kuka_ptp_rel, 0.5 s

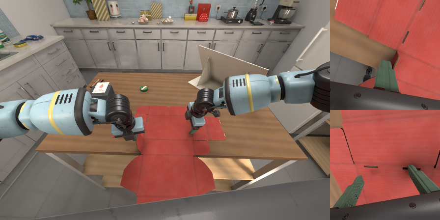R joints 116 35 -124 100 -100 49 -22, 522 -180 27, 24 10 -97, -97 -1 -24, 90. L joints 104 30 -100 110 -104 76 -94, 442 90 67, 13 -5 -99, 6 -100 6, 0. Torso joints 472. Base. Head -7 46. Camera 147 -9 533, 69 -8 -72, -11 -99 0

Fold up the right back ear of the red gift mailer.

R: GRIP(90.8)
L: PTP_REL {A1 -3.65, A2 -9.59, A3 -1.11, A4 -5.57, A5 -3.51, A6 -0.76, A7 4.97}
